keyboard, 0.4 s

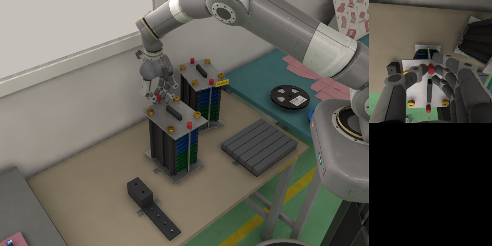R -85 789 1047, 4 100 5, 77 -6 64, 14, tips 0 -18 176, 30 13 178, 0 19 179, -30 14 178. Base. Camera 1826, 1 66 75, 100 -1 0

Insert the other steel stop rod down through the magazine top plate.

> f7 x14
